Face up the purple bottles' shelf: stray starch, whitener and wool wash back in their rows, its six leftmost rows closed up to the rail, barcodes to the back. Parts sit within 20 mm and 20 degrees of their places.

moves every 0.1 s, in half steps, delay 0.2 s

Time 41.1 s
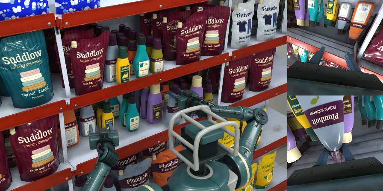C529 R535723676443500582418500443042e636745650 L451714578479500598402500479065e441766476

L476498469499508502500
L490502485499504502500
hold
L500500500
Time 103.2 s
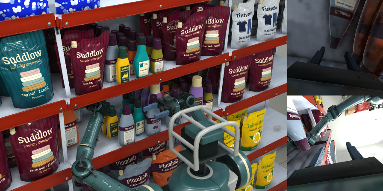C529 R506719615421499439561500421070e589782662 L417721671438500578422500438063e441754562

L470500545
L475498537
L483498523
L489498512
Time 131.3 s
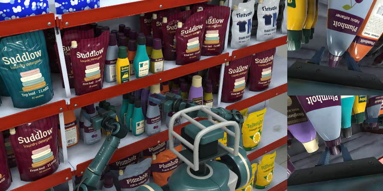C529 R508721658418500558442500418033e611754661 L438729638435500576424500435064e439784559

hold
hold
R500484500 L509500487
R500468500 L519498469
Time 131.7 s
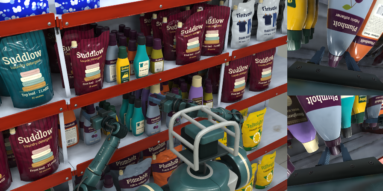C529 R508721658418500558442500418033e611754661 L438729638435500576424500435064e439784559

R503458495e496474495 L523494446
R501466489502502501500 L520488431501500503504
R488480475502506501500 L499480431501502503500
R472492455500510500500 L470472442504502502500e476492452
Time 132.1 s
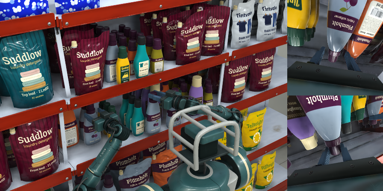C529 R508715657418501558442500418033e609750661 L442728630435500576424500435064e437784556

R451498427500514500500 L436464451504504502500
R435498407500518500500 L416458458505504503500
R427498396501520503500e360426448 L417464481
R427498393501522503500e361426425 L430474507503502502500
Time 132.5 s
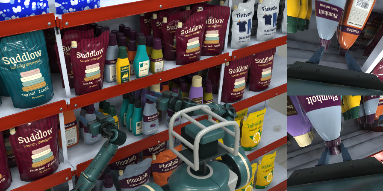C529 R501714646424501564436500424033e589740658 L433722619437497577423500437068e432783544

R430498395500522500500e368434409 L453484519
R431498398500520500500e394430394 L471494519
R440500410500516500500e429428392
R453498428500514500500e456440402 L500500504
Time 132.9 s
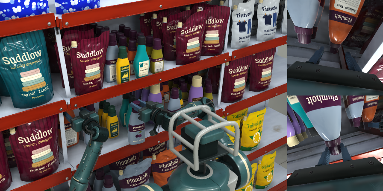C529 R485714624435501576424500435033e562724639 L420717620437495578422501437068e432782542

R467498452500508500500e473462428 L502500501
R479500472500504500500e486478456
R492498489
hold
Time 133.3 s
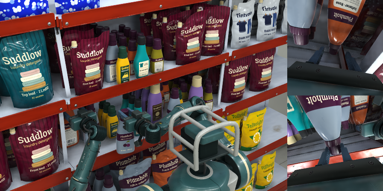C529 R476714610443501582418500443033e555715623 L419717621438495578422501437068e432782542

hold
hold
hold
L491500511500498500500
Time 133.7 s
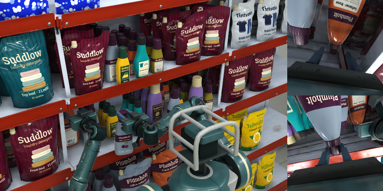C529 R475714609443501582418500443033e555715622 L419717621438495578422500437068e432782542

L480500523499496502500
L468500537499496502500
L463500546500496500500
L466500545
